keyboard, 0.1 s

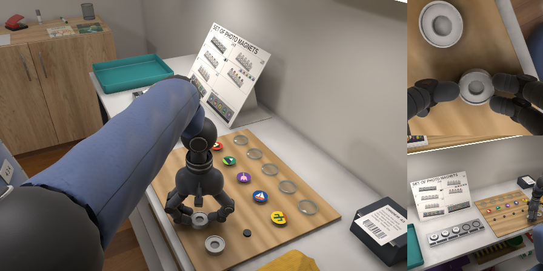R -7 647 553, 1 100 1, -100 1 8, 36, tips 0 -30 158, 15 29 160, -15 29 160. Base. Camera 672, 0 57 82, 100 0 0

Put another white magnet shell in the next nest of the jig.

> x15
